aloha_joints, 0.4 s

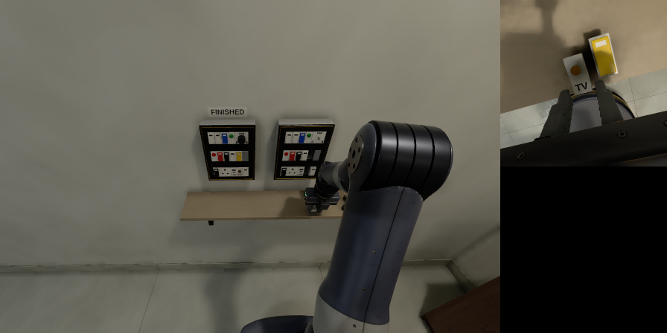R joints 15 34 95 3 42 -17, 504 -109 838, 16 0 -99, -1 -100 0, 31. Torso joints 423. Base. Camera 26 152 1459, 77 -1 -64, -2 -100 0
[0.260, 0.601, 1.658, 0.058, 0.725, -0.289, 0.28, 0.423, 0.000, 0.000, 0.000]

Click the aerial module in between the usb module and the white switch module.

[0.260, 0.605, 1.659, 0.058, 0.720, -0.289, 0.16, 0.423, 0.000, 0.000, 0.000]
